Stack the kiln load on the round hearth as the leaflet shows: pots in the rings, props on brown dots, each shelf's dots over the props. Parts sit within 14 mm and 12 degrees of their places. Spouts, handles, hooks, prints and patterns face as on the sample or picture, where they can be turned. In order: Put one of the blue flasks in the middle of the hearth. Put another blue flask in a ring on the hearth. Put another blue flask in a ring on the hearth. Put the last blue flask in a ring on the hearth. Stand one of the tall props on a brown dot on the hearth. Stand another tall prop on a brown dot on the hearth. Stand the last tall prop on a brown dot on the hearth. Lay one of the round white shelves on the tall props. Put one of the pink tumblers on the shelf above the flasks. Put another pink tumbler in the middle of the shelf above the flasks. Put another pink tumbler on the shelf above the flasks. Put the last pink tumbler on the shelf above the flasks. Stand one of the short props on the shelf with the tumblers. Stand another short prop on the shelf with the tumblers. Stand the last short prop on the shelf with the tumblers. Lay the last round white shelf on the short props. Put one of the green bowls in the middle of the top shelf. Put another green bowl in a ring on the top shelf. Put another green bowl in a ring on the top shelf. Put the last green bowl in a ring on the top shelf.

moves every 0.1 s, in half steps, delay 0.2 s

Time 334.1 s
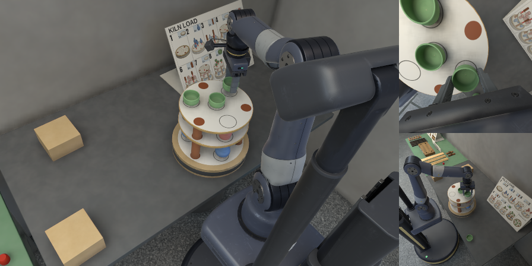C549 R538682461500600500479500598052e561598384

R502510500500500500519
R502504500
hold
hold
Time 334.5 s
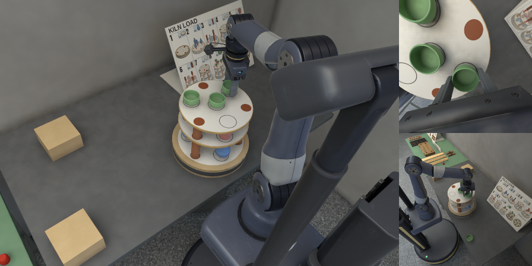C549 R538685461500600500478500598058e560599385

R500496500
R500480500
R506462499500500500506
R529452504502504502500
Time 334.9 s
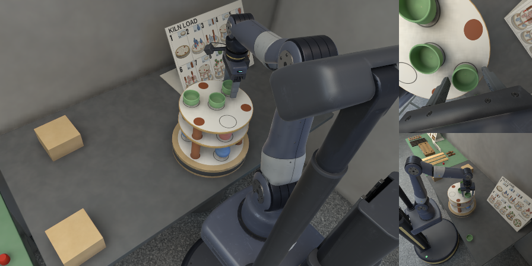C549 R538684461500600500478500598071e560599385

R558456509500512500500
R582488513500518500500
R595524516500520500500
R599544515500522500500
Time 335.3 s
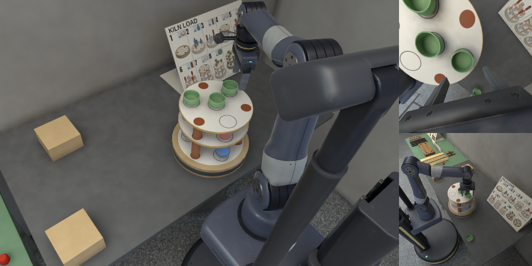C549 R544676462500600500483500598077e562598382

R595552516500522500500
R593560514500522498500
R591564514500522498500
R588566512500520498500
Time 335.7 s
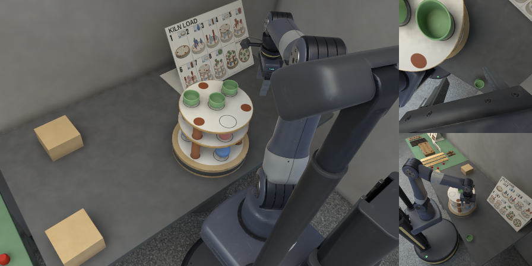C549 R568685466499600500501500600077e565598386

R586568513502520498500
R582570513502522500500
R578572512500522500500
R576578512500522498500
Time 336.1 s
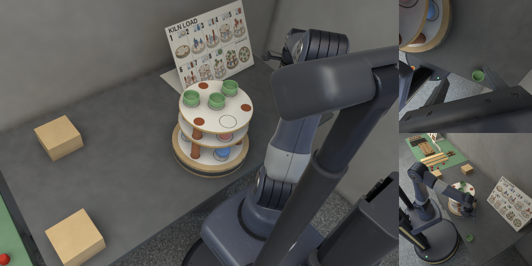C549 R587700469500600500517500599077e571601395

R570580513500520498500
R562582510502520498500
R553584507502518500500
R533564504500512500500
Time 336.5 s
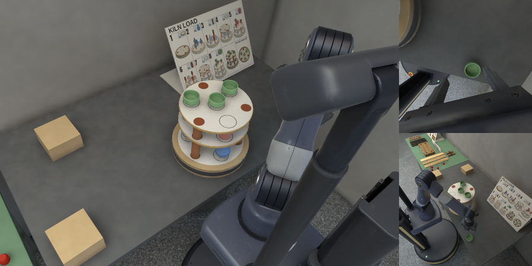C549 R603718472500600500533500595077e579607408

R514542502
R504520501
hold
hold
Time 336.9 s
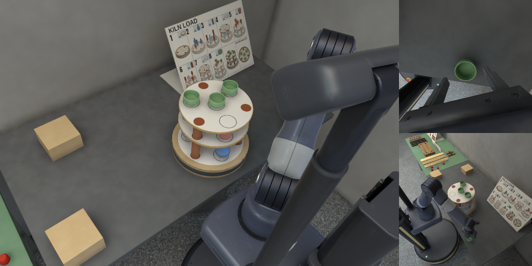C549 R610730473500600500539500592077e586613416

R498498498
hold
hold
R498500498
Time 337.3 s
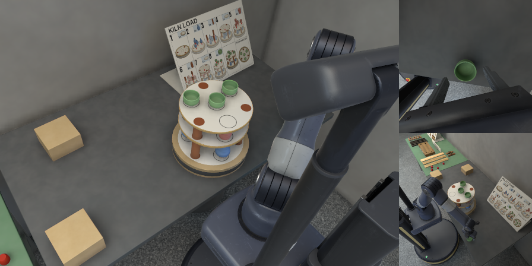C549 R610731473500600500539500592077e586614417

hold
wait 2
R500520498
R500542498500500500489
R500544498
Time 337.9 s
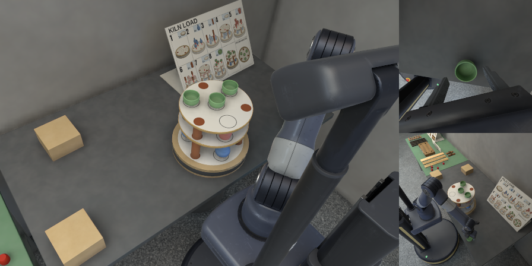C549 R609731473500600500539500592077e586614417

R500532500
R500516500
hold
hold
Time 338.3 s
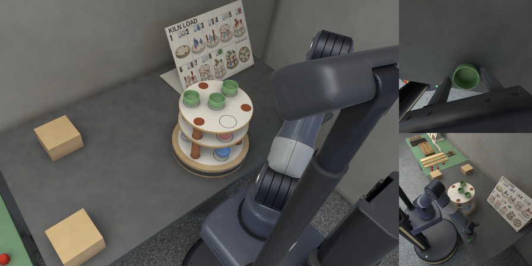C549 R610739473500600500539500592066e588618421

R500498500502500500482
hold
R500500498
hold
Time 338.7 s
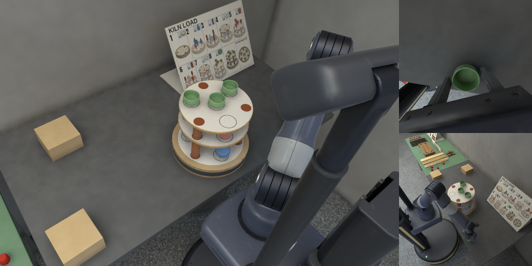C549 R610740473500600500539500592066e588618421

hold
hold
R500498500500500500493
R500484500500500500504
R498466498
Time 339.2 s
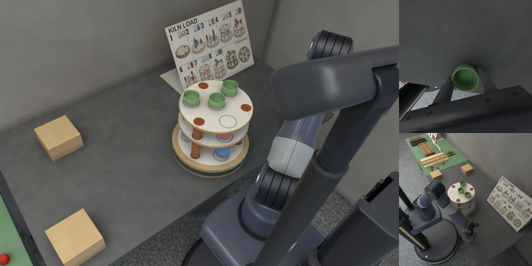C549 R610740473500600501539499592053e588618421

R498436498
R496412497
R485398490
R471396482
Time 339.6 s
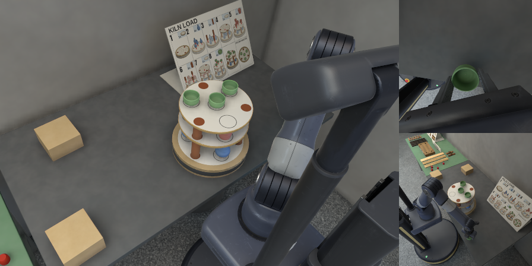C549 R609729473500600501539499592053e586614417

R456402472
R443412463498500500500
R432420457
R427428453
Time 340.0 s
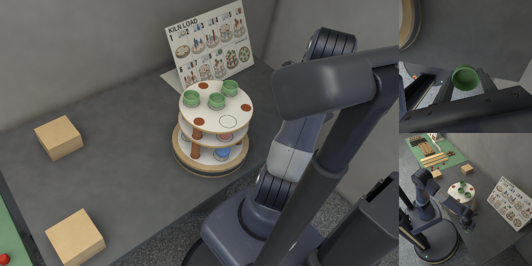C549 R603710469500600501539499592053e578605403

R423434452
R421438450
R418442448
R417446449
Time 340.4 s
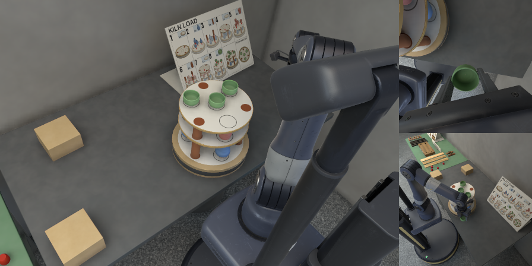C549 R585692457501600501540499592053e569598385

R414448447
R414452447
R412456445
R410462445
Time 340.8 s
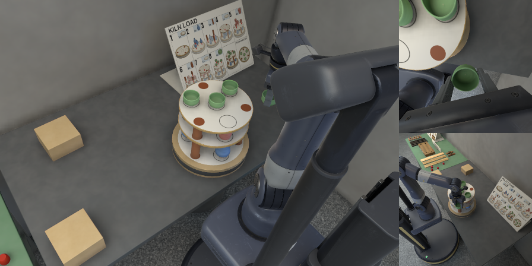C549 R567680446501600501540499592053e565597367

R406470444
R408482444
R417506449
R432530459
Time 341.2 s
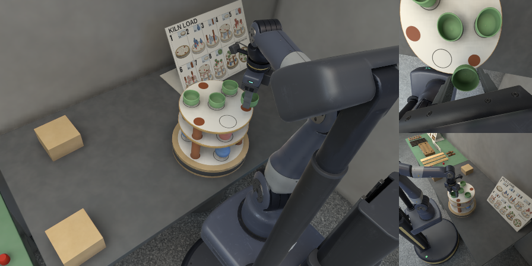C549 R547672433501600501540499592053e569598354

R456536476
R483532490
R496520499
hold
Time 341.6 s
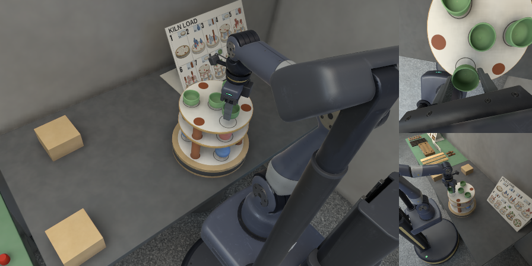C549 R535677426500600501540499592053e573598353

hold
R500500502
hold
hold
R502500502
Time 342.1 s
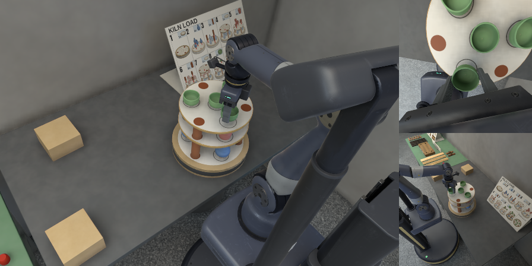C549 R535679426500600500540500592053e573598354

hold
R500502502
hold
hold
hold
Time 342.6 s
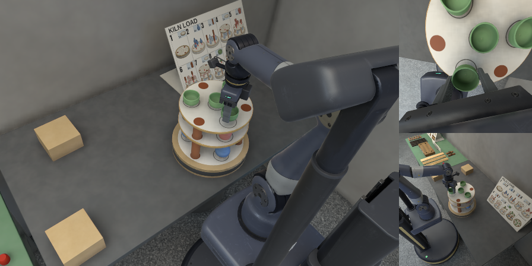C549 R535680426500600500540500592053e572598354

R502508500
R502518500
R500520500
R500520502
R500514502
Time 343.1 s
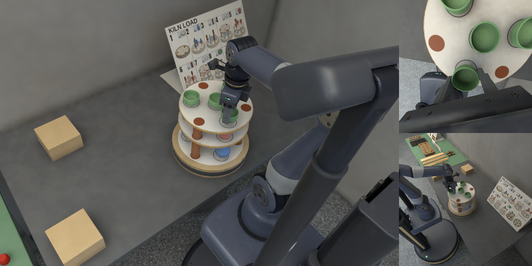C549 R535682426500600500540500592053e572598355

R500510500500500500518
hold
hold
hold
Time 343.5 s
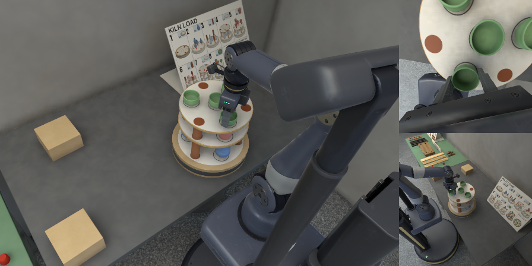C549 R535685426500600500540500592055e571598356

R500496502
R500486502
R502472500
R502448498
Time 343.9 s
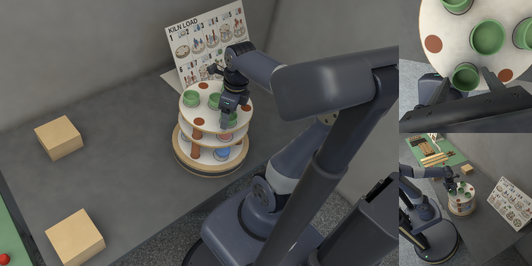C549 R535685426500600500540500592071e571598356

R500426500
R500420500
R500426500
R500446502
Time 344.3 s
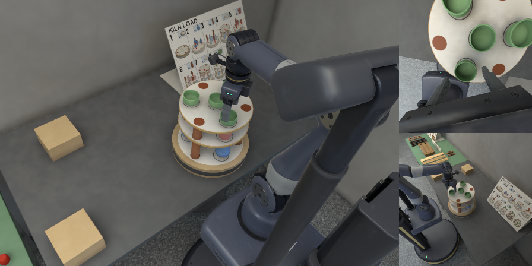C549 R535676426500600501540500592071e573598353

R502468502
R502484500
hold
hold
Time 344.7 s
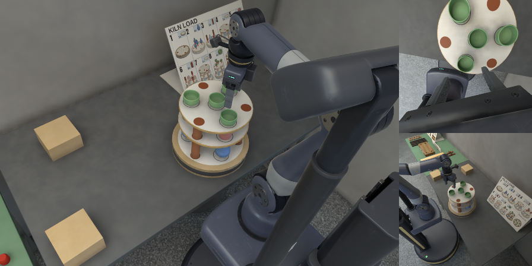C549 R535662426500600501540500592071e574599351

hold
hold
R500500502
hold
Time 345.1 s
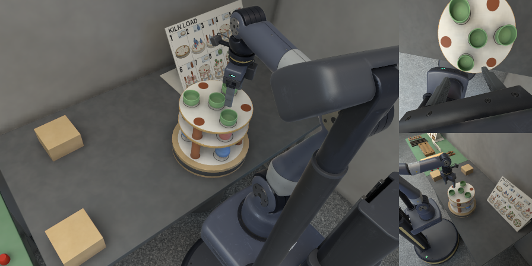C549 R535661426500600500540500592071e574599351

hold
hold
hold
hold
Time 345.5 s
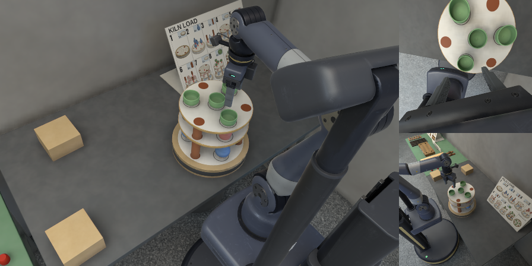C549 R535661426500600500540500592071e574599351

done
